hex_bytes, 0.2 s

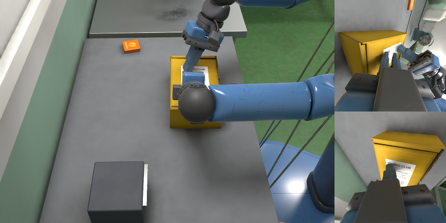R 53 614 753, -37 91 -20, 90 41 16, 0. L 53 609 668, -1 55 84, 4 -84 55, 12. Base. Camera 1504, -1 73 69, 100 1 0

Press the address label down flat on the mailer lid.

7F47E97CE800800800FF87858507CC800800800DEB800800800
